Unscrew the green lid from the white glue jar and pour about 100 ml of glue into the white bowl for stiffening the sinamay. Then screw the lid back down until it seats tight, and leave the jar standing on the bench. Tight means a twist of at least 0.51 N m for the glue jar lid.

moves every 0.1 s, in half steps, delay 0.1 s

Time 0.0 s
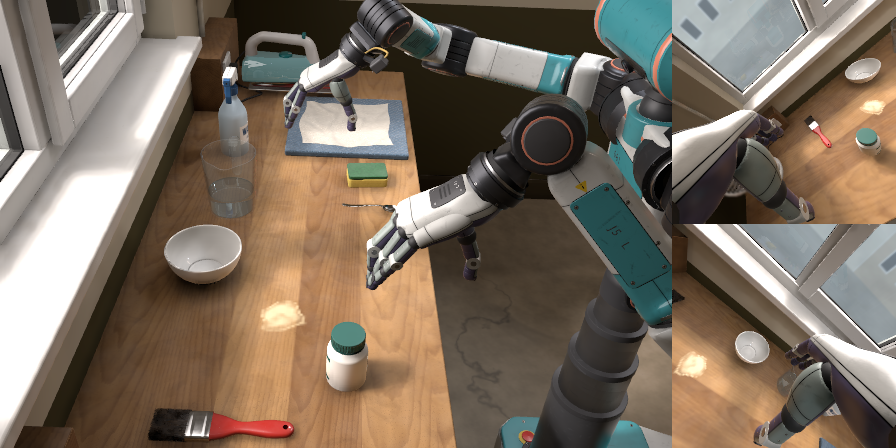C537 R499648520500600500400500502093t515490622i521603619m504605623r487605619l472601598e565636582 L530630398500600500600500498093t515510622i521397619m504395623r487394619l472398598e610634366

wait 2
Li501500500r500508502l500502501
Li502500500m501500500r500536501l501519507
Li502500500m502500500r501558485l504543503
Lr503561465l509561482
Lr504540462l509549468
Lr503517471l507527470
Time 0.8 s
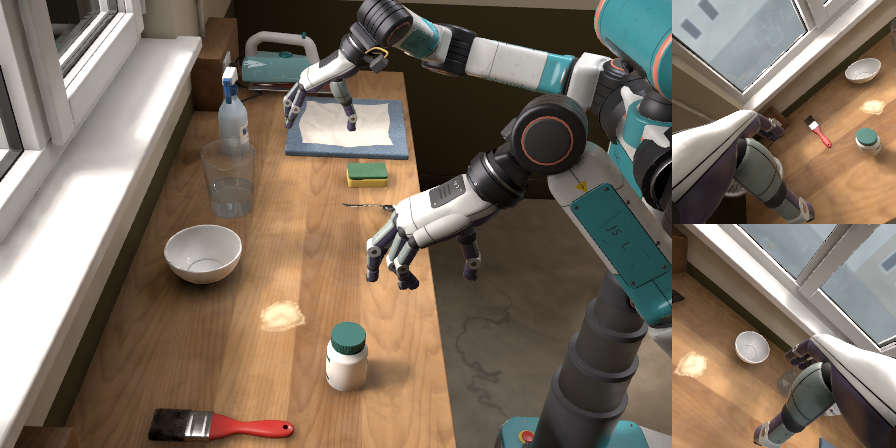C537 R499648520500600500400500502093t515490622i521603619m504605623r487605619l472601598e565636582 L530630398500600500600500498093t515510622i523397619m506395623r488451608l475441602e610634366

Lr501503489l503508483
Lr500501495
Lr500501497
Ri501500500r500493502l500498501 Ll501500499
Ri502500500m501500500r500464501l501481507
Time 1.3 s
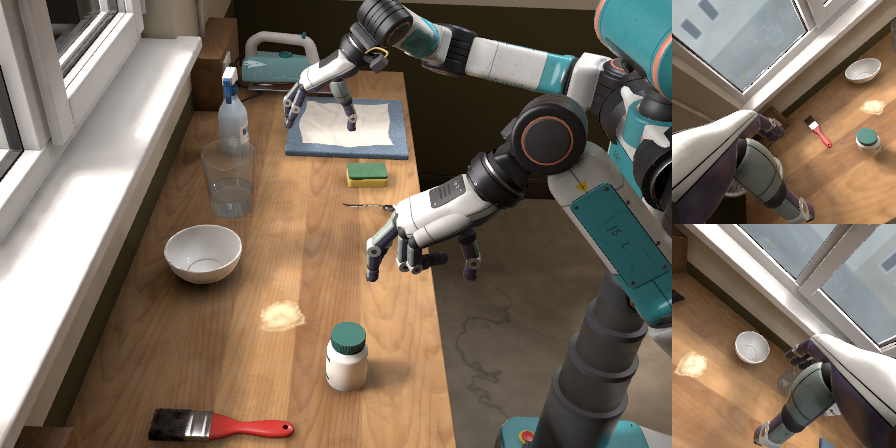C537 R499648520500600500400500502093t515490622i521603619m504605623r487605620l472601598e565636582 L530630398500600500600500498093t515510622i523397619m506395623r491468580l482468571e610634366

Rm502500500r501442485l504457503
Rm502500500r503438464l509439482
Ri501500500r504460461l509451468
Rr503483471
Rl503492483
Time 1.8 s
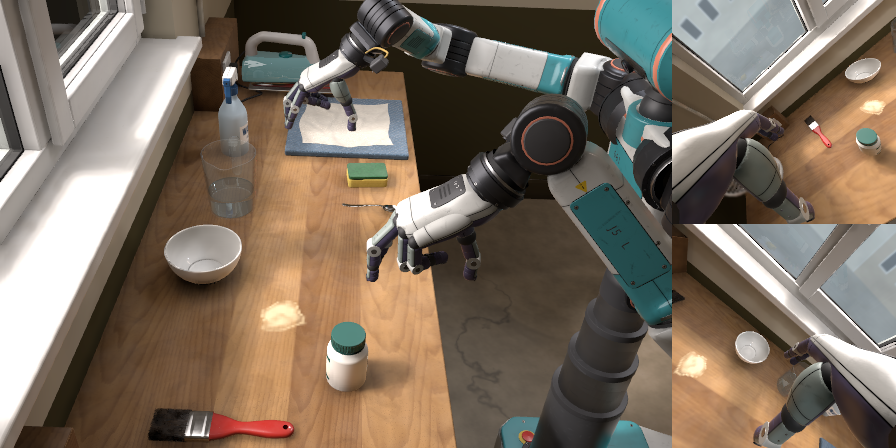C537 R499648520500600500400500502093t515490622i524603619m506605623r491533587l480536582e565636582 L530630398500600500600500498093t515510622i523397619m506395623r491469579l482468571e610634366

Rl502498494
hold
Rr500500498l501500498e500498500 Le486516504
Rl501500499 L500498500e476526509
R500498500r500500499 Le472528511
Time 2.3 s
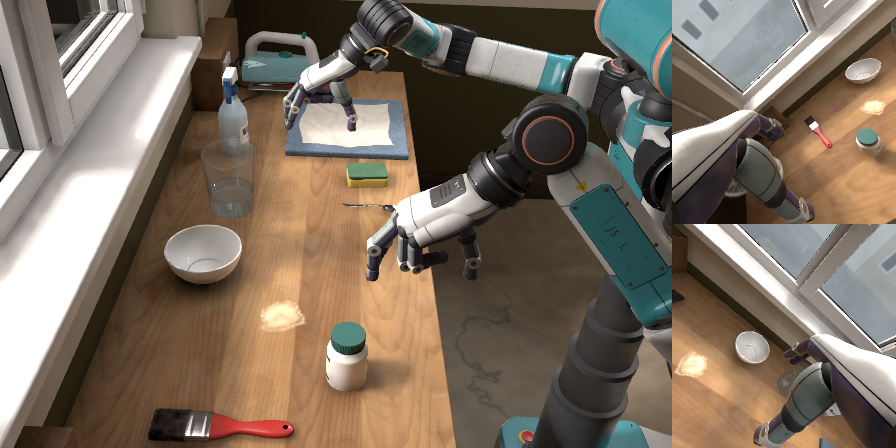C537 R499648520500600500400500502093t515490622i524603619m506605623r491532579l481532571e565636582 L530630398500600500600500498093t515510622i523397619m506395623r491469579l482468571e609635366

L502498500e474528511
Le472530513
Le469530517
Le467532519
Le463532523
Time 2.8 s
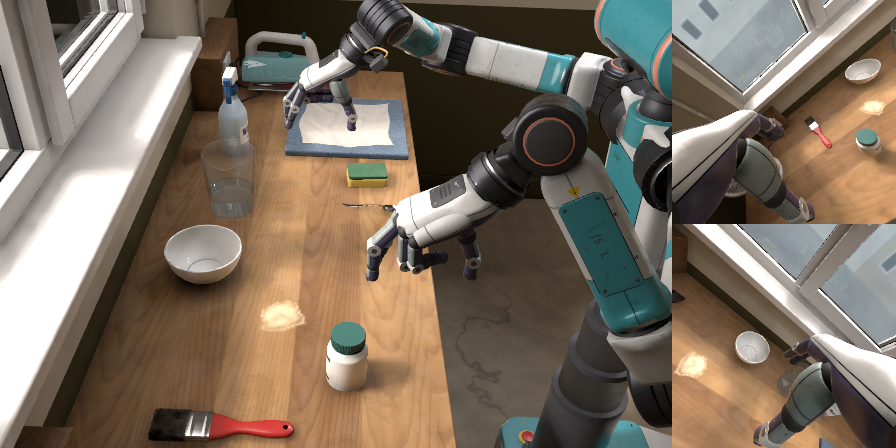C537 R498648520500600500400500502093t515490622i524603619m506605623r491532578l482532571e565636582 L530630398500600500600500498093t515510622i523397619m506395623r491469579l482468571e601643369

L500504502e465530523
L502518506506496502500e498524504
L504538510512492506500e543522478
L506556514518488507500e579512461
L507570520524486509500e593514461
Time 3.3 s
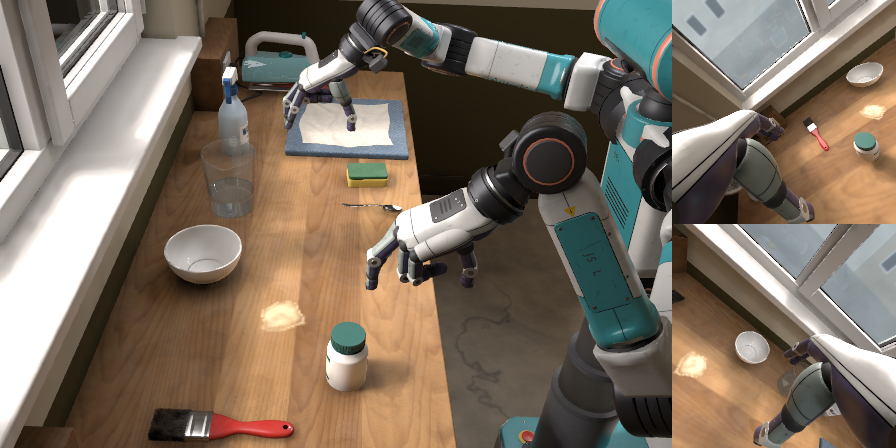C537 R498648520500600500400500502093t515490622i524603619m506605623r491532578l482532571e565636582 L530636400497600506600503502093t515510622i523397619m506395623r491469579l482468571e600651371

L505568520526486509500e589516469
L505560518524488509500e577510477
L505556518522488509500e567508484
L503562520524486509500e546542498
L501570520526486509500
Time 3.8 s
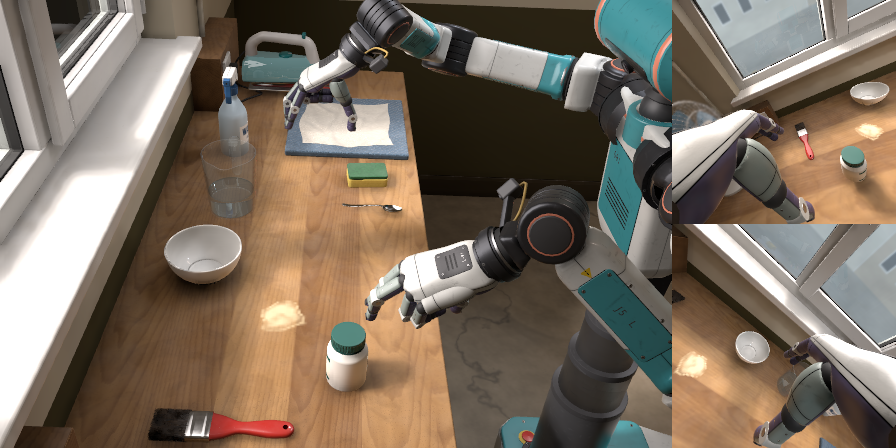C537 R499648520500600500400500502093t515490622i524603619m506605623r491532578l482532571e565636582 L531653406486595527598510516093t515510622i523397619m506395623r491469579l482468571e622654363

L503576520528484509500
L503576520530482511500
L503574522530482511500
L501572522530482511500
L499568520530482511500
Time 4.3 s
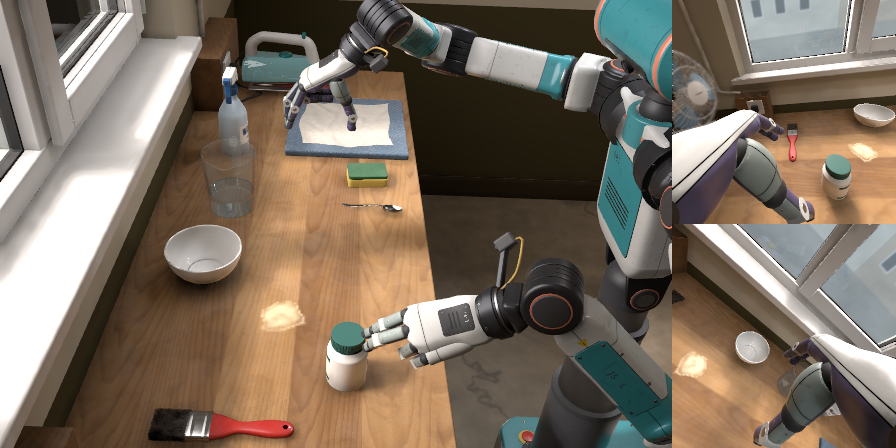C537 R499648520500600500400500502093t515490622i524603619m506605623r491532578l482532571e565636582 L531673412471582549593513534093t515510622i523397619m506395623r491469579l482468571e630683372

L499566520530482511500
L499564520530482511500
L497564520530482511500
L495560520530482511500
L495558518530482513500
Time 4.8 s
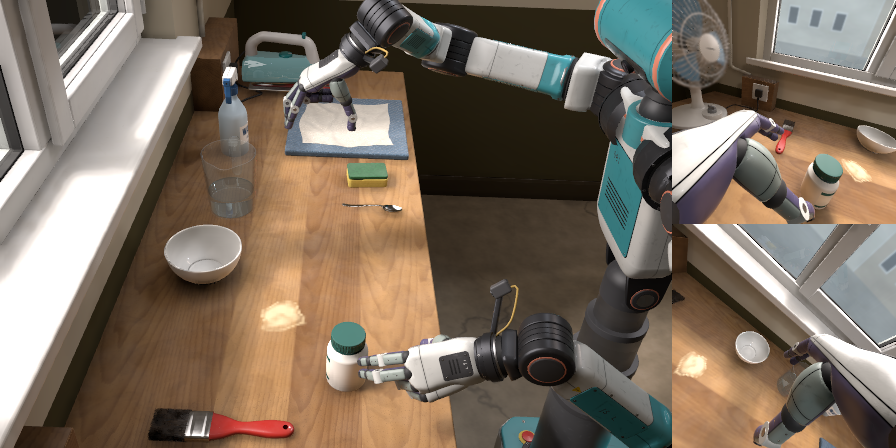C537 R498648520500600500400500502093t515490622i524603619m506605623r491532578l482532571e565636581 L529690418453561564584509553093t515510622i523397619m506395623r491469579l482468571e641706391

L495554518530482513500
L493552518530482511500
L493546518526484509500
L493542514518488507500
L492532512510494506500
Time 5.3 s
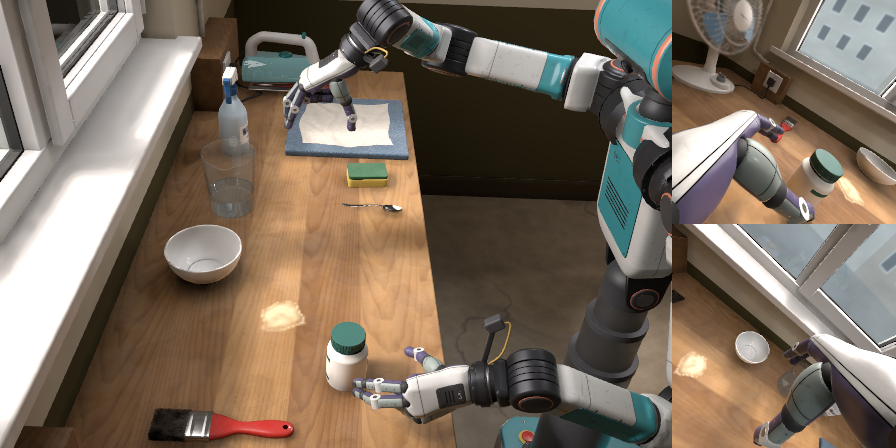C537 R498648520500600500400500502093t515490622i524603619m506605623r491532578l482532571e565636581 L526704423437536569574501568093t515510622i523397619m506395623r491469579l482468571e650720417

L492526510
L494516506
L498506504
hold
hold
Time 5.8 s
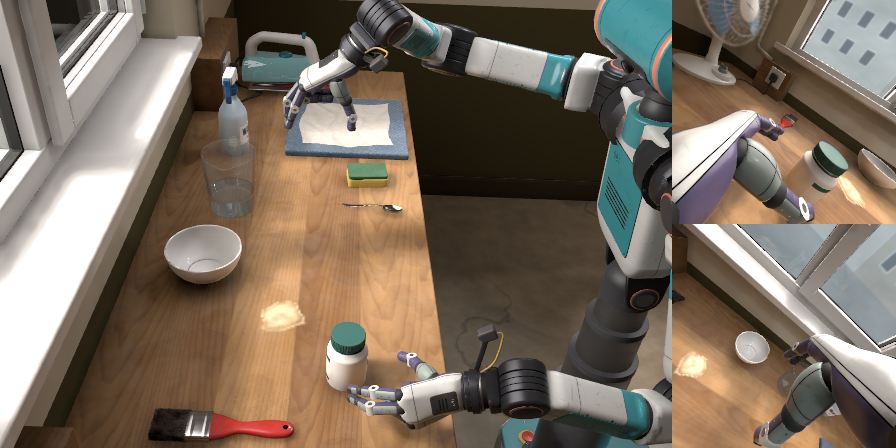C537 R498648520500600500400500502093t515490622i524603619m506605623r491532578l482532571e565636582 L525708425436534569573501568093t515510622i523397619m506395623r491469579l482468571e651720419

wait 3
L500498498502500500500
hold
hold
L500500502
L492504510
L481512523t500498500i500501501m500502500
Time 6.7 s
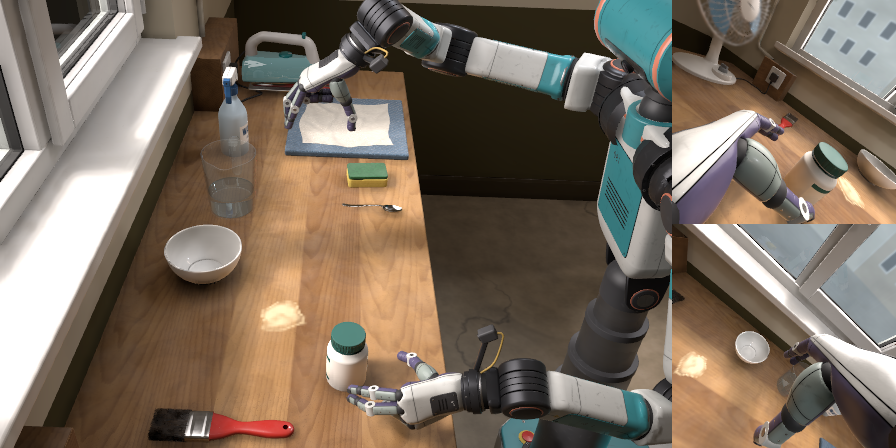C537 R498648520500600500400500502093t515490622i524603619m506605623r491532578l482532571e565636582 L525708425436534569573500568093t515510622i523397619m506395623r491469579l482468571e650721419

L465518537t500496501i500502501r500500498
L456518548498498500500t500485502i500506502m500507501r500501496l501500497e461510535
L460514543t500498500i500502501m500502500r500500499l500499500e463508529
L469510535t500499499i500503501m500504500l500500501e473504515
R502500500 L479506525t500495500i500505501m500505500r500500499l500500501e480500501
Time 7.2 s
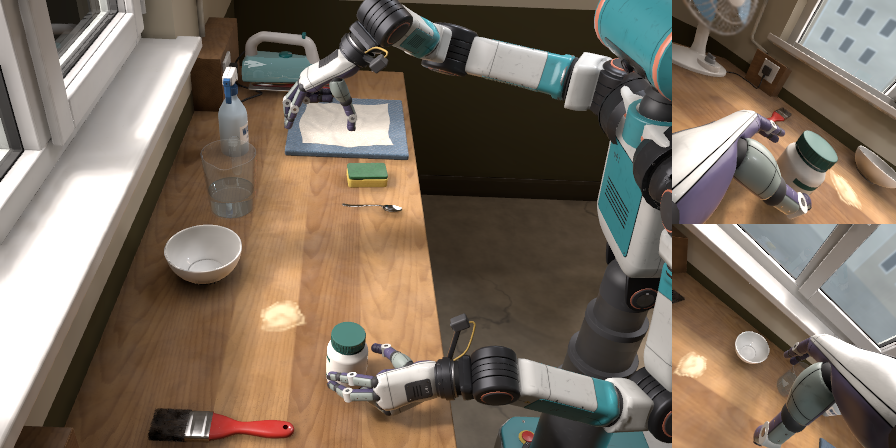C537 R498648520500600500400500502093t515490622i524603619m506605623r491532578l482532571e565636582 L516712435435534568573501569085t515501623i523401621m506400623r491469577l482468569e642723427

L487502514t500502499i500501500m500500499r500501500l500500501e488498494
L494500506t500497500i500502500m500502500r500500499
Lt500503499i501498500m500499500r500500501
Lr500499500
Lt500500499i500513502m500502500r500500499
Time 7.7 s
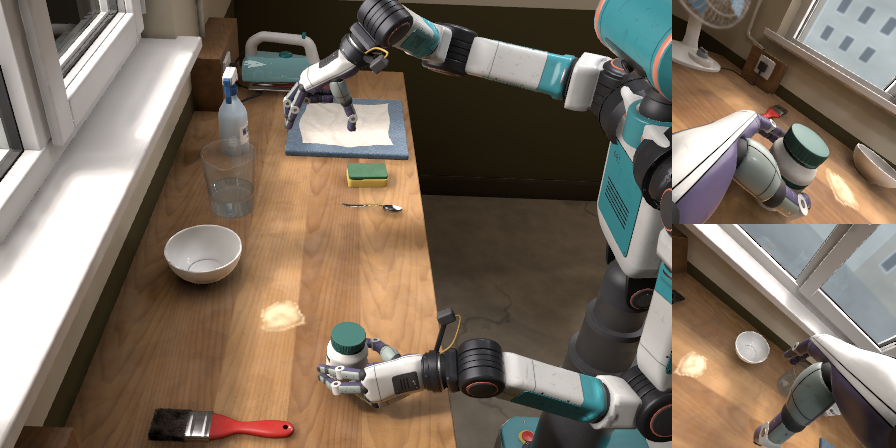C537 R499648520500600500400500502093t515490622i524603619m506605623r491532578l482532571e565636582 L512713438435534568573500569083t515501622i523403621m506402623r491469578l481468570e639723426

Lt500496500i500509502m500505500r500500499
Lt500492500i500509501m500509500
Lt500490500i500506500m500510500
Lt500489500m500511500
L500500500t500503500i500506500m500511500
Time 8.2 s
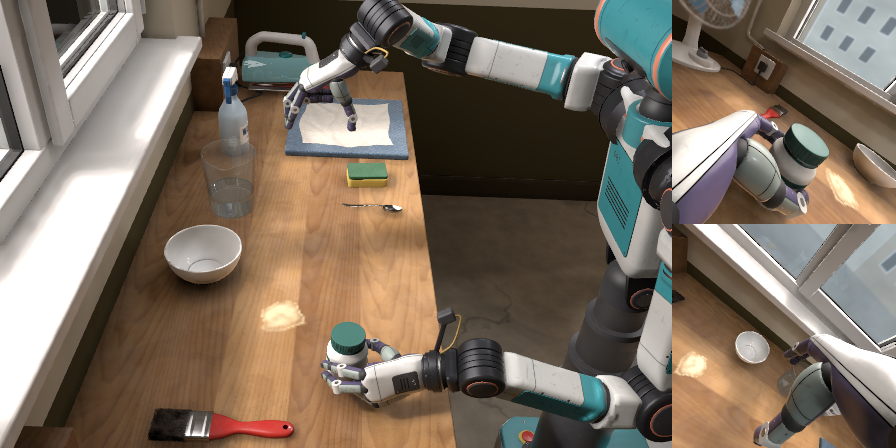C537 R499648520500600500400500502093t515490622i524603619m506605623r491532578l482532571e565636582 L512713438435534568573500569069t515496622i524414623m506410623r491468578l481468570e639723426

Lt500494500i500506500m500503499l501500500
Lt501473497i499516500m500510498r500501496l501500497
Lt503452489i498522498m500517496l502501496
Lt504451486i498525497m500521495r500501496
Lt504450483i497530494m500525493r500501496l502500496
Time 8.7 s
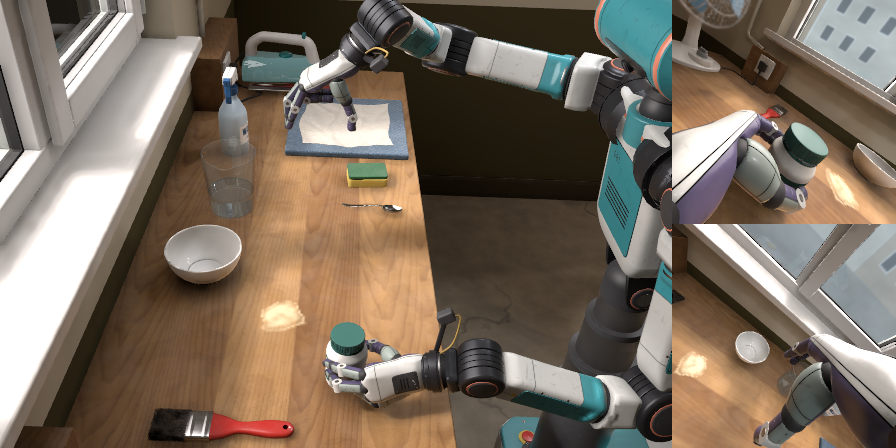C537 R499648520500600500400500502093t515490622i524603619m506605623r491532578l482532571e565636582 L512713438435534568573500569060t515492622i524417623m506417623r491469575l482468567e639723426

Lt504450483i497531495r500501496l502500496
Lr500501496
Lt504450482r500501496l501501496
hold
R504498498 L500496500r500501496l500501496
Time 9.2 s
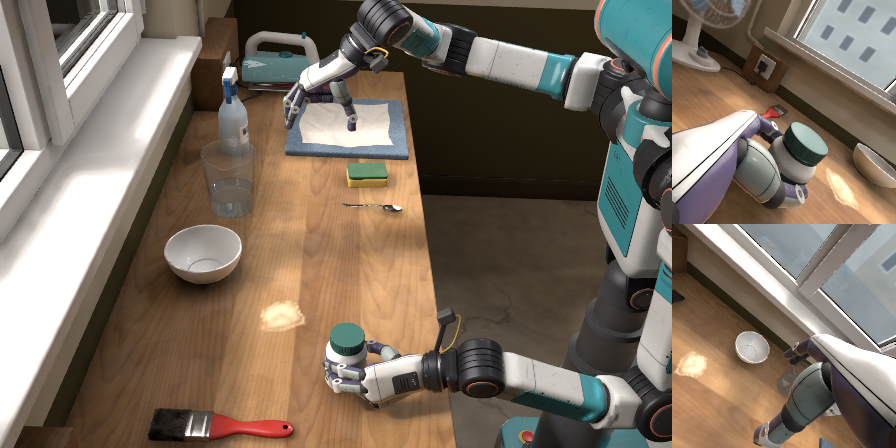C537 R499648520500600500400500502093t515490622i524603619m506605623r491532578l482532571e565636582 L512713438435534568573500569060t516492623i524417623m507416623r492471571l484469561e639723426

R516500489498508500500 L500486502498502502500m499526493r500501496
R529502477496516500500t500501500i500499500m500499500 L502470502494506504500
R545504462494524500500t500506501i500498500m500497500r500499499l501500499 L504452508490510506500r500500496l500499499
R556506454492532500500t500501500i500499500m500499500l501500500e493484484 L507440516488514508500
R558510452490536500500t500504501i500499501m500498501r500500499e495462484 L511440528488516508500
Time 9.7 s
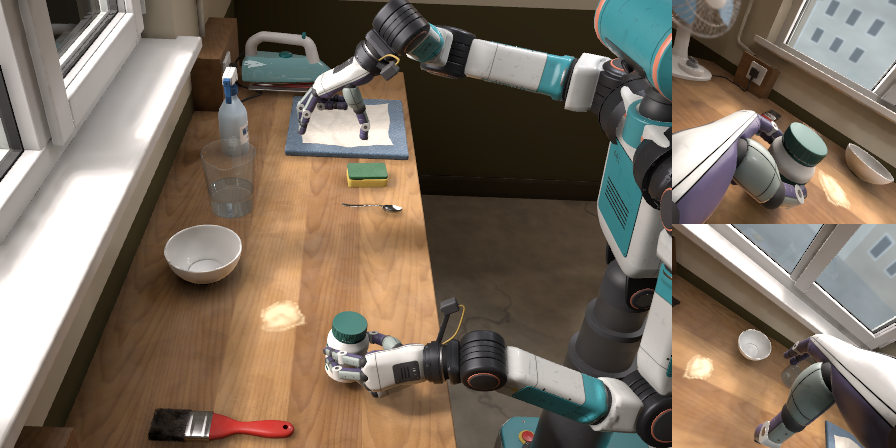C537 R506649513500600496401500516093t515493622i524602619m506603623r492531578l482532570e564637580 L513706440438536570576506564060t515491623i524417623m506416623r492472566l483470557e638722423

R554508454490534500500t500501499i500498501m500498500r500501500e495456480 L515444535488514508500r500500497
R550510456490534500500t500500499i500499501e495456476 L518454545486514508500
R549512458490536498500i500501500m500500499e495456472 L520464551486514508500
R545512460490536498500t500501500i500503499e493464468 L522472555490514508500
R541514463490534500500t500508501i500499500m500497500r500499499l500500499e495470464 L522480557490512506500
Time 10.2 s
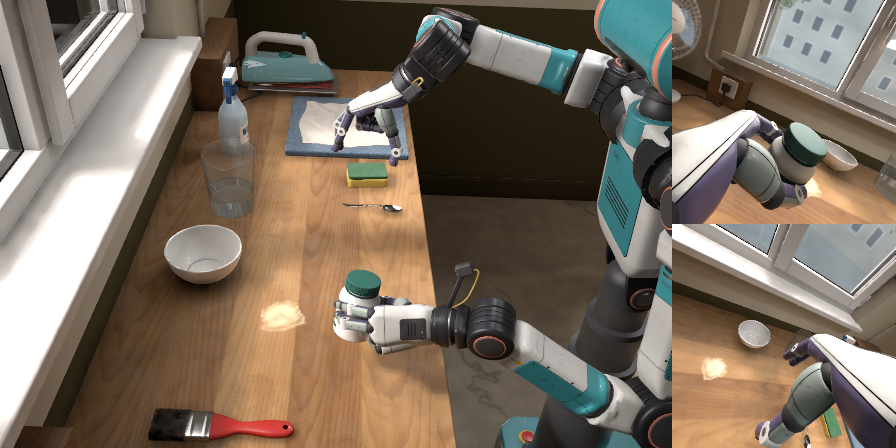C537 R520652501496599488412503548093t515494622i524601620m506602623r492532578l482532571e563626574 L517694451445540573583520552060t515491623i524417623m506416623r492472564l483469557e635720418

R537516467490534500500t500502500i500499500m500498500r500499500l500501500e495472464 L522486561490510506500
R533516469490536498500i500497501m500497500e495476464 L524488561492510506500
R529518469490536498500t500498500l501500501e495480462 L524494561492510506500
R527520471490534500500t499500500m500498500e497478462 L524496559492510506500
R523522473490534500500t500501500i500498501e499476464 L520498551494508504500
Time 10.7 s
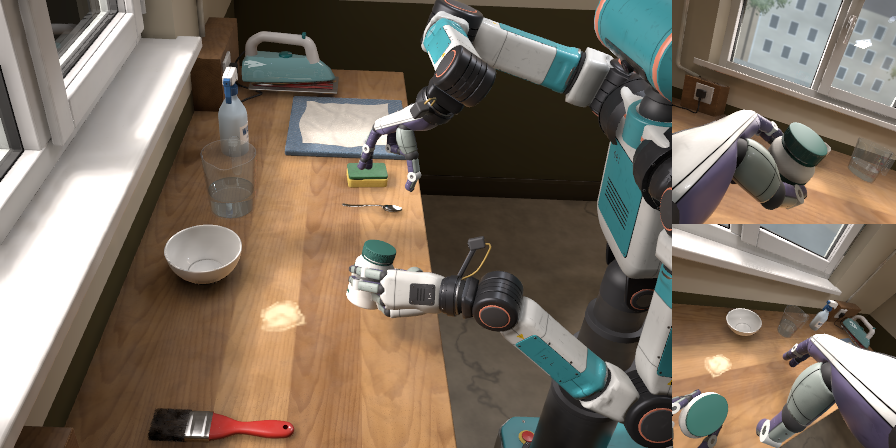C537 R529657492491598480433509574088t515496622i524600620m506599623r492531578l482532571e561619564 L523691468449543574586529542060t515491623i524417623m506416623r492472564l483469557e636722423

R519520477490534500500t500506501m500496501r500500499e499480464 L517500541496506502500
R515522479492534498500t501516501i500494502m500491501r500499496l501500497e499484466 L511500528498504502500
R513524480490536498500t500501500i500498501m500499500r500500499l500501500e501482468 L507500516498504502500
R509526482490536500500t500501500i500498501m500499500l500501500e503478468 L504498508
R506526486490534500500t500493499m500503499l500500502e503482474
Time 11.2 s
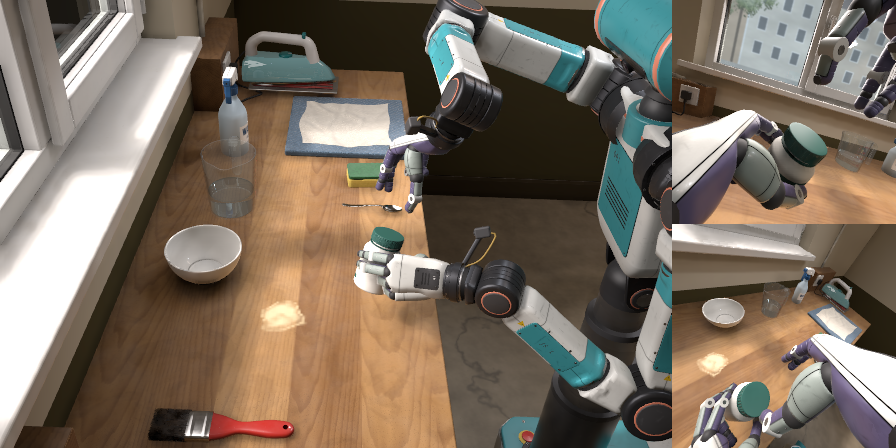C537 R533664486484596476461516591074t515505623i524595622m506593623r492531577l482532569e561613555 L527692477452545575587532537060t515491623i524417623m506416623r492472564l483469557e637723427

R502522490492528500500e503486482
R502518492494522500500e503486482
R504514490496512498500e523438473
R502508496498508500500e547394464
R498498504498508502500e539422475
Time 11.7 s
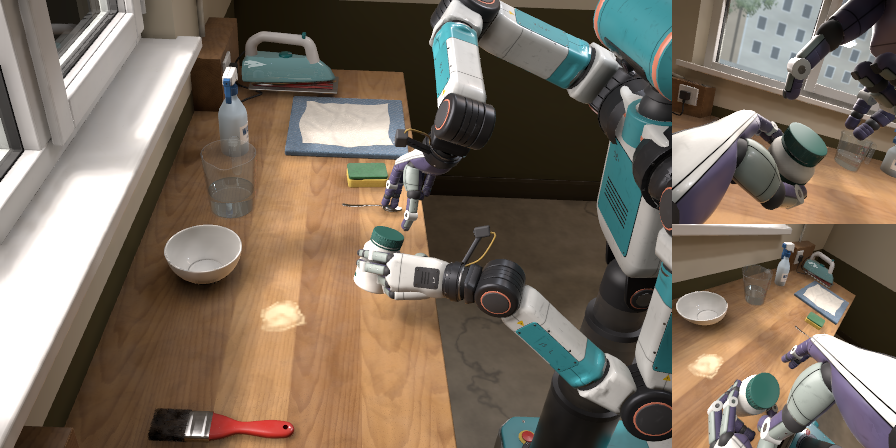C537 R533670483479594474480522596080t515500622i524595622m506595623r492531578l482532570e563605548 L527691477452545575587532537060t515491623i524417623m506416623r492472564l483469557e637723427

R498496504
hold
hold
hold
hold
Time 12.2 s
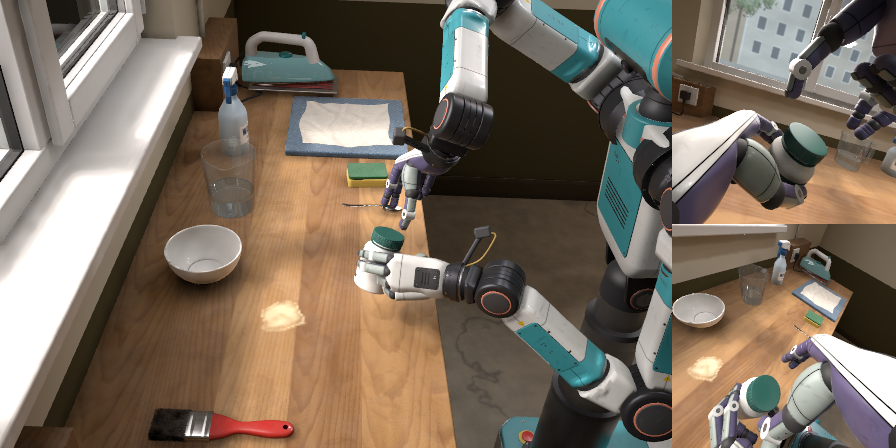C537 R533669483477594474483522596080t515500622i524595622m506595623r492531578l482532570e568595545 L527691476452545575587532537060t515491623i524417623m506416623r492472564l483469557e637723427

hold
R504498502e504492498 L502500502
hold
R502498500
L500498500500498500500
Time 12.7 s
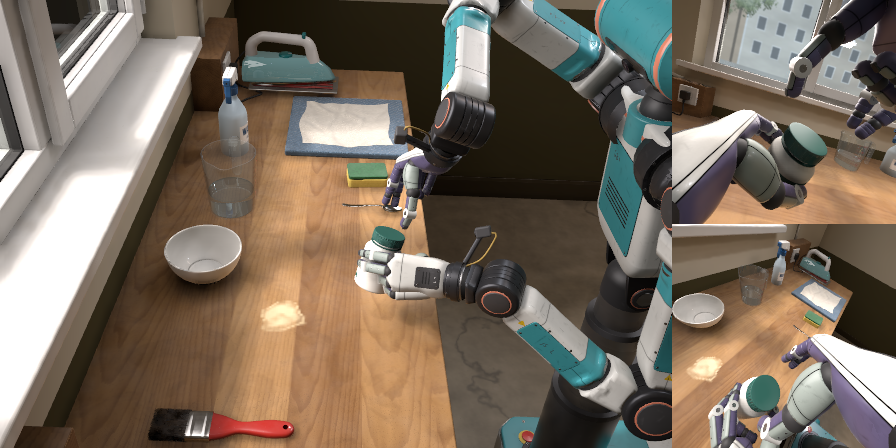C537 R533669483477594474483522596080t515500622i524595622m506595623r492531578l482532570e569594545 L527691477452545575587532537060t515491623i524417623m506416623r492472564l483469557e637723427

L500498500
R500504500t500502500i500499500m500498500 L502498500
R498512496t500507501i500496501m500495501r500500498l501500499e504496488
R494522492502500500500t500503500i500497501m500497501r499500500l500501500e507490476
R494530490m500499500e509488466
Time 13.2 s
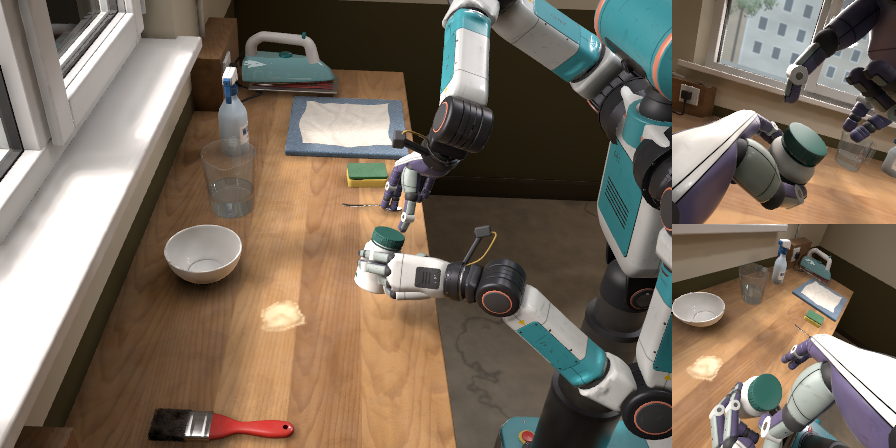C537 R532671483477594474483522596074t515503622i524593622m506592623r492531577l482532570e569594544 L527692477451545575587532538060t515491623i524417623m506416623r492472564l483469557e638723428

R492532490502500502500t500500499i500498500m500499499l500500501e509490464
R492532492t500503500m500498500r500500499e507494468
R494526492t500513500i500493501m500492500r501499496l501499498e505498472
R496516494502500502500t500501500i500499500m500499500r501500500l501500500e503500480
R498508498i500501500r500500501e502500490
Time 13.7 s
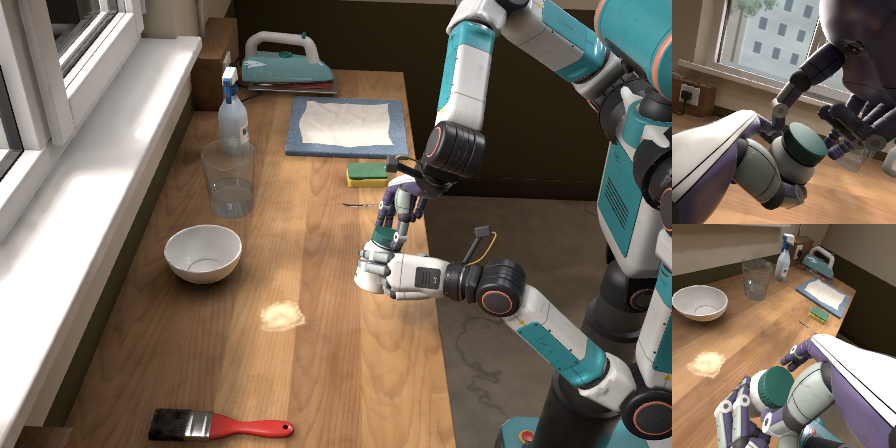C537 R530680480476594476483520596062t515510622i524588623m506587623r491531577l482532569e571592535 L527692477451545575587532538060t515491623i524417623m506416623r492472564l483469557e638723428

Re500500496
hold
Rt500501500i500496500m500498500
Rt500504500i500492500m500494500
Rt500508500i500489500m500491500
Rt500510500i500489500m500489500
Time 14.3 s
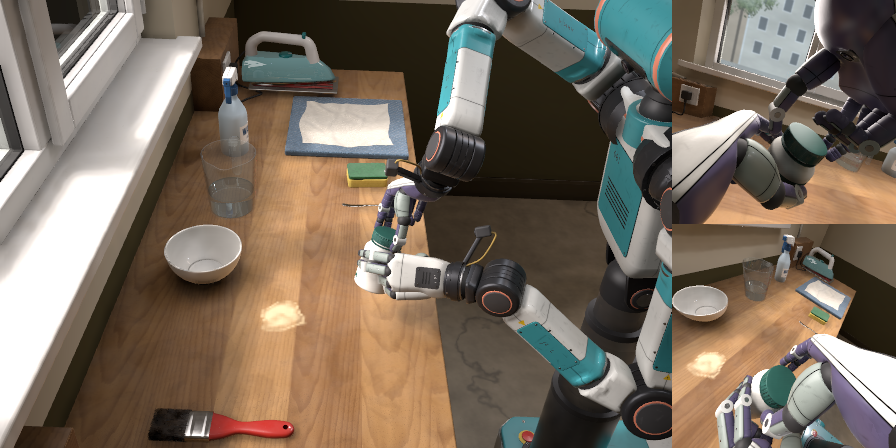C537 R530680480476594477482519597065t515507622i524586623m506588623r491531579l482532570e571592533 L527691477451545575587532538060t515491623i524417623m506416623r492472564l483469557e638723428

Rt500509500i500489500m500489500
Rt500507500i500500501m500489500
Rt501513498i499492500m500493499r500500498l501500499
Rt502532491i498482497m500485495r500499496l501499497
R502500500500498500500t504545482i498473494m500477491l502499496
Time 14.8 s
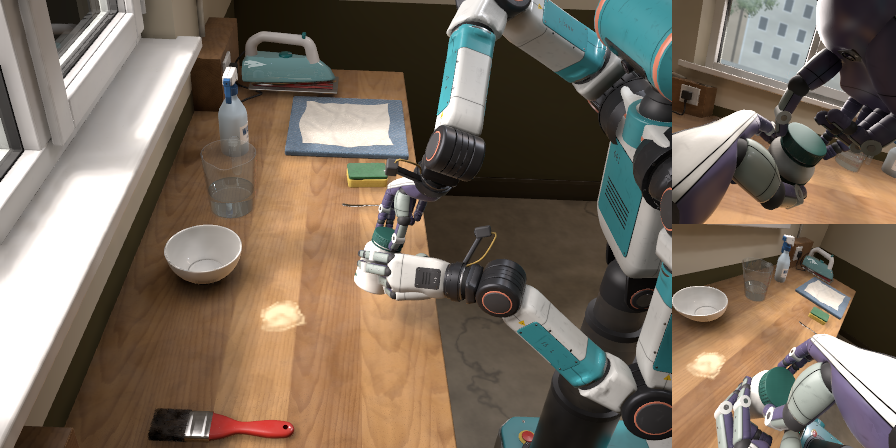C537 R530680480476594477483519597050t516514623i524579624m506579624r491531578l482532570e571592533 L527692477451545575587532538060t515491623i524417623m506416623r492472564l483469557e638723428

R502500500502488502500t504544483r500499496l502499496e494506510 Lt505451481m499525494
R502500500504478506500t504547480i497470493m499472490r500499496l502500496e489514518
R502500500508468508500r500499496l501499496e485520527
R500500500510462510500t500547479m500474491r500499496l501499496e487518526
R500498498512454512500t497547479r500499496l501499496e485522535
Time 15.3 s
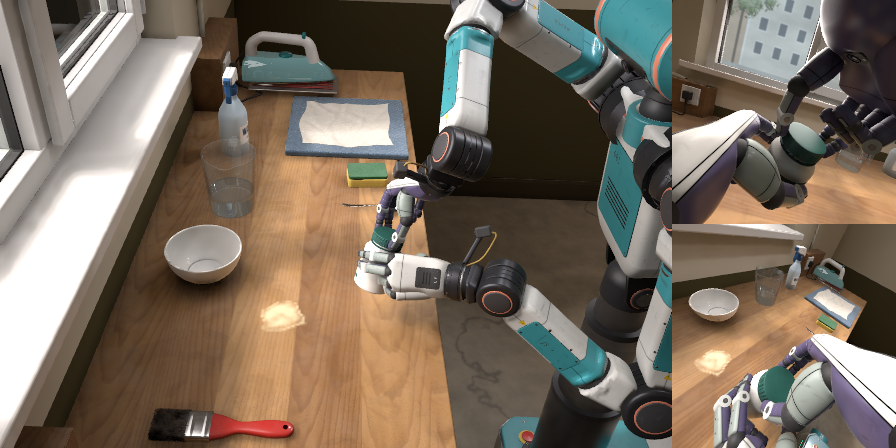C537 R530680480476594476468515594047t521515623i523577623m504576623r492530573l484531563e569595537 L527692477451544575587532538059t516491623i523417623m505416623r492472564l483469557e638723428

R502498498514444513500t495547479m501477492r500499496e480534547
R500500500517432517500t491546479r500499496e476546561 Lt500452481i499532494
R500500498517422521500t487546480i498468493r500499496l500501499e477558573
R500498498521410523500t483545480i499468492r500500496l500501499e489542580
R500498498525402525500t481545480r500500496l500501499 Lt497451480i500531495m501523494
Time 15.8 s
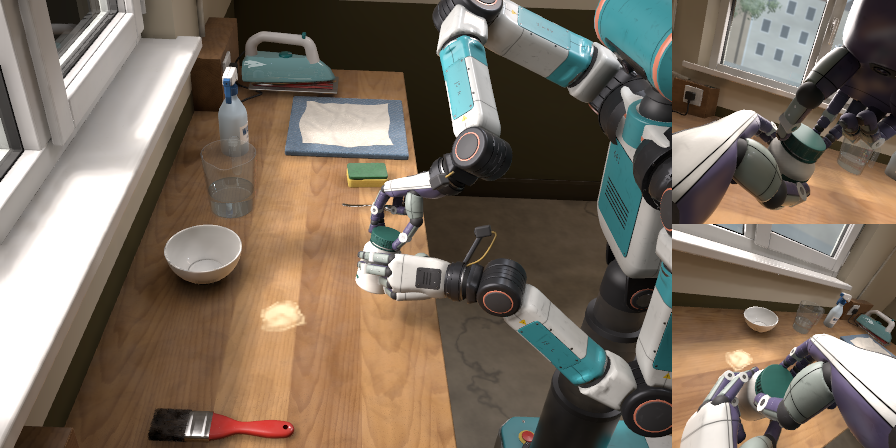C537 R530680480476594477424497565043t532517621i522578623m503573622r492528568l484530559e563605551 L527691476449544574586532540058t520491623i522417623m505418623r492472564l483469557e638724429

R502500498525398527500t482546479i498469492l500501499
R500500502525400527500t494546479i496472493m502473489r500500497e525490583
R500500504525400525500t506545481e531488581 Lt504452481m499526493
R500498504525402523500e533488573
R498498504525402523500t515545481i494476494r500501498e532484557
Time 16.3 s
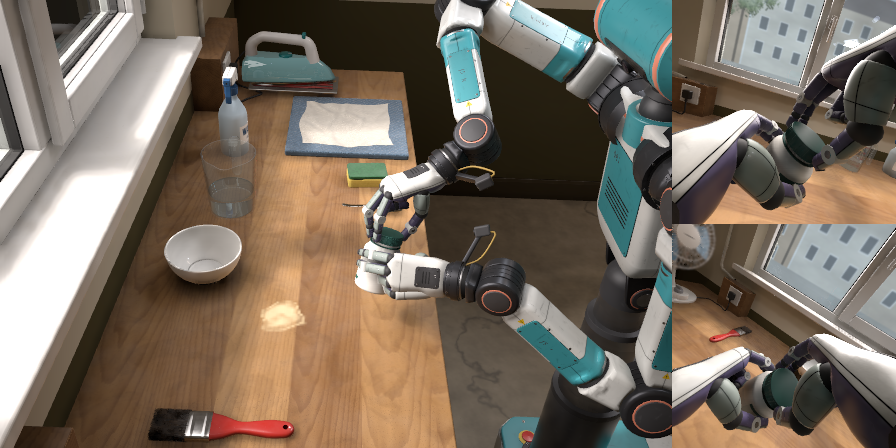C537 R530680480476594477408470475045t502517621i527573623m508579624r492528565l483531556e568606571 L527692477451545575587531538058t514490623i525417623m506416623r492472564l483469557e637723429

R496500504525402523500t517545481
R496500504525404523500
R496498504523404525500t515547480i494475494
R496496502525404523500e503466464
R496498502525404523500e490480452
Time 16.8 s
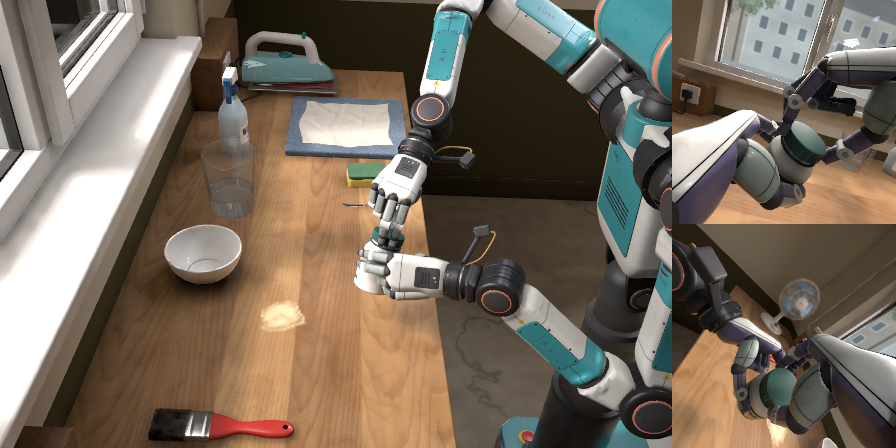C537 R531680480475594476474470408047t511515622i527575623m508578623r492529564l483531556e574599578 L527692477451545575587531538058t514490623i525417623m506416623r492472564l483469557e637723428

R496500502527404523500t508548479i495473493m497474491
R496498500525404523500 Lt506453481
R496498500525404523500e470522445
R496498498527402523500e470530443
R498498498527402525500e468540445
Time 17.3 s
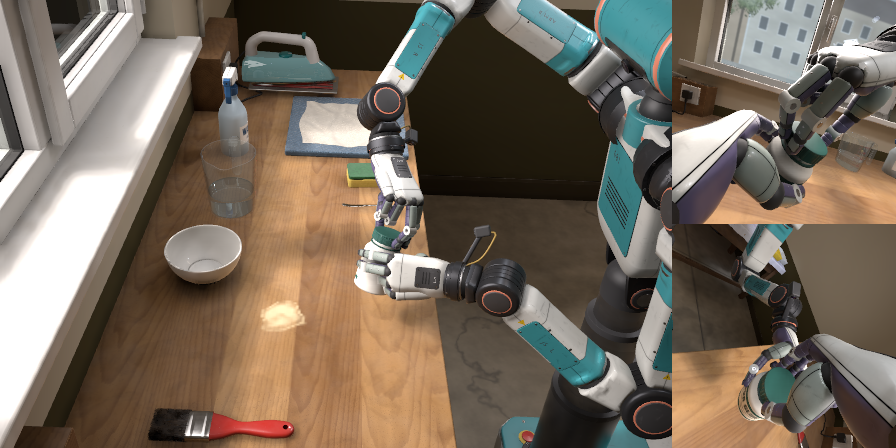C537 R531680480476594475563496422047t519514623i525576623m504576623r492529564l483531556e569599565 L527692477451545575587531538058t514490623i525417623m506416623r492472564l483469557e638723428

R498498498525404525500t501548478i495472493e468548451
R498498500525406523500
R498498498527404523500
R500498496527404525500t499547479i497470493m502475491
R500498496525406525500
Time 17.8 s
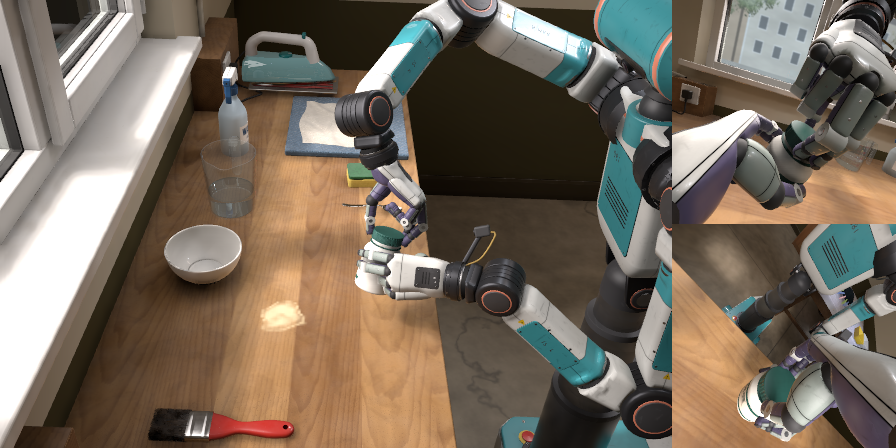C537 R530680481476594476597526504046t520515622i523577623m503576623r492529564l483531556e563606549 L527692477451545575587531538058t515490623i525417623m506416623r492472564l483469557e638723428

R500498498523416521500
R500498498521432517500 Lt506453481i496532495
R502498496514448513500t500546479m501473490
R502498498510462510500e502498488
R502494500506480504500
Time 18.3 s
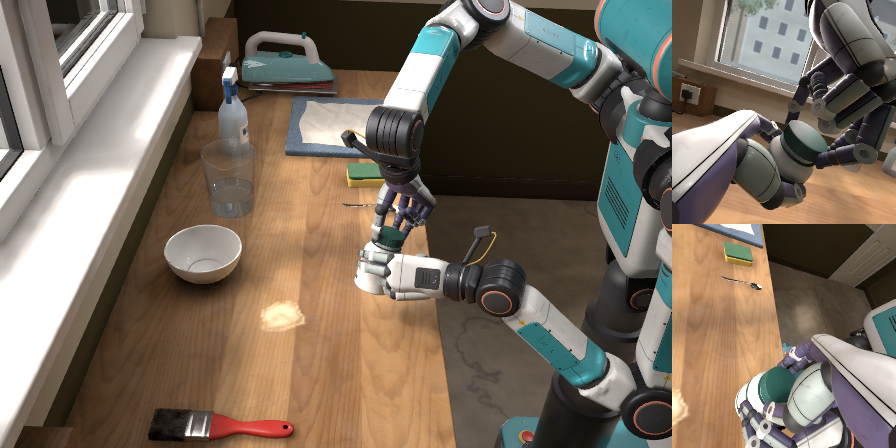C537 R530679480476594476562534570047t516516622i524578623m505578623r492529564l483531556e565602538 L527692477451545575587531538058t515490623i524417623m506416623r492472564l483469557e638723428

R502492502e498504504
R504492502t504543482i497471493m500473490e498502504
Rt504535488i497476495m500477493r500500498l501500500e498502504
Ri496476495m499477492
Rt505536487
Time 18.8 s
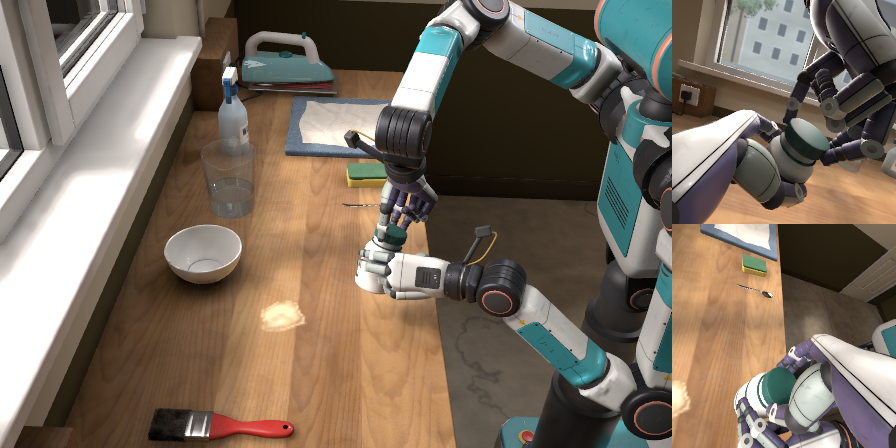C537 R531678481476594476555533576047t512516622i526576623m507579624r492529564l483531556e565603539 L527691477451544575587532538058t516490623i524417623m506416623r492472564l483469557e638723428

R502496500t506534489i496479496m499479494l500500501
R506478504498508498500t506537487i496477495m500478493
R512458510496516496500t506541484i496475494m500476492
R513444520494524494500t505535489i497478496m500480494
R509438528492530492500 L498498502
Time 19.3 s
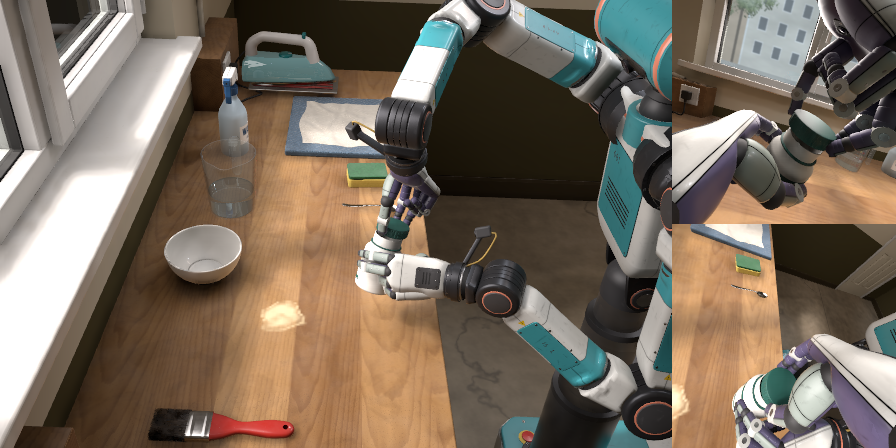C537 R532674482476594476560533572047t514515622i524576623m506578623r492529564l483531556e565601541 L527692477451545575587532538059t516490623i524417623m506416623r492472564l483469557e638723428

R499442536492534492500 L480496503498498500500
R489452542492532492500t505537487i496477495m500478493 L458496505496496498500e452500508
R483466543494526492500t505536487m500479493 L430494510494494498500e424492497
R483478539496520494500t505535489i497478496m500480494 L410492511490494498500e408486505
R485486527498512496500 L404492511490492498500e402480507
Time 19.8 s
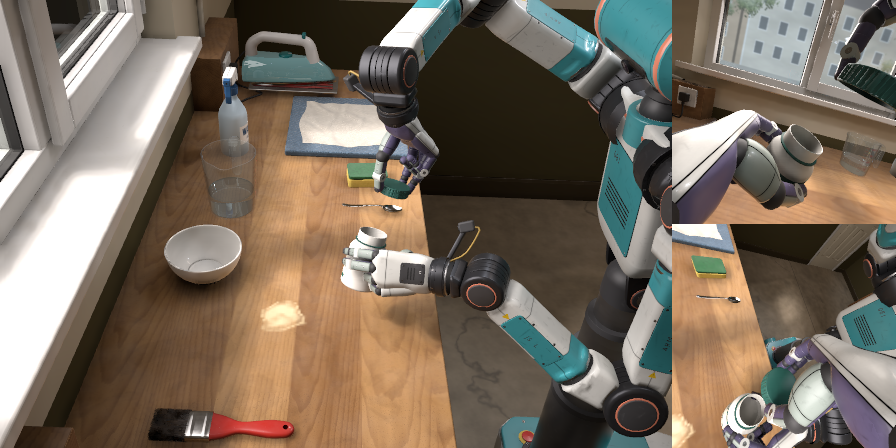C537 R531660492476594476580533550048t514515622i524577623m506578623r492529564l483531556e568597552 L518691478450547573586532539059t516490623i524417623m506416623r492472564l483469557e628723428

R491492518498506498500 L404492513490492500500e406474505
R496496508500504500500 L402492511488492500500e410470513
L402490511488490500500e410462507
L404490513488490500500e412458509
L402492511488490500500e414452507
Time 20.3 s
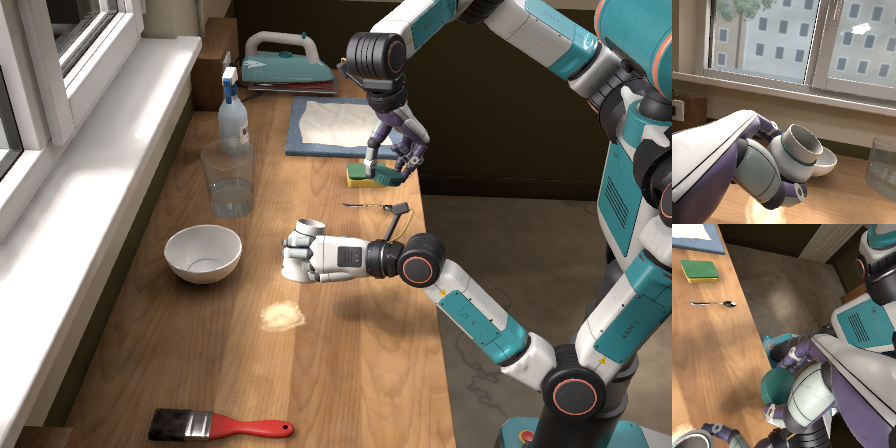C537 R528658496476594476584533544048t515515622i525576623m507578623r492529564l483531556e568597555 L491690481445554564584536542059t516490623i524417623m506416623r492472564l483469557e602715430

L402492513486490500500e418448513
L402492511484492501500e420440513
Rt505535488 L404492513482492503500e422432515
L404494511480490503500t503453481m499525494e427430523
L404502511478490505500e434434544
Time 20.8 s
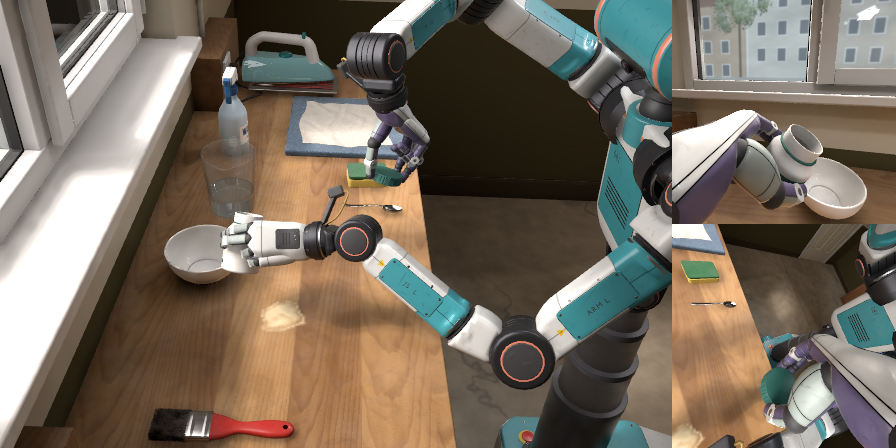C537 R528658496476594477584533544048t515515622i525576623m507578623r492529564l483531556e568596555 L464688484440562551580542543059t516490623i524417623m506417623r492472564l483469557e580699433

L408510511474490505500e444436560
L424514511470492507500
L446516510468496507500
L472516505466498507500
L490512502466498509500
